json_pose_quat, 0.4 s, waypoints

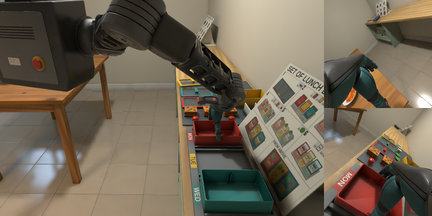R 120 -594 52, 0 -1 -100, 95 31 0, 96, tips 16 -22 118, 22 112 121, 4 110 123, -13 110 120. L 380 382 237, 0 0 -100, -100 0 0, 96, tips 15 12 123, 21 -106 124, 4 -106 125, -13 -107 122. Base. Camera -616 -674 495, 84 32 -44, 35 -94 -3
{"right": {"position": [0.120, -0.594, 0.052], "rotation": [0.002, 0.586, 0.810, -0.003], "gripper": 0.096, "thumb": [0.016, -0.022, 0.118], "index": [0.022, 0.112, 0.121], "middle": [0.004, 0.110, 0.123], "ring": [-0.013, 0.110, 0.120]}, "left": {"position": [0.380, 0.382, 0.237], "rotation": [0.000, 0.707, -0.707, 0.000], "gripper": 0.096, "thumb": [0.015, 0.012, 0.123], "index": [0.021, -0.106, 0.124], "middle": [0.004, -0.106, 0.125], "ring": [-0.013, -0.107, 0.122]}, "base": [0.000, 0.000, 0.000]}

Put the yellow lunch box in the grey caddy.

{"right": {"position": [0.145, -0.601, 0.078], "thumb": [0.016, -0.020, 0.119], "index": [0.021, 0.113, 0.120], "middle": [0.004, 0.112, 0.122], "ring": [-0.013, 0.113, 0.118]}}
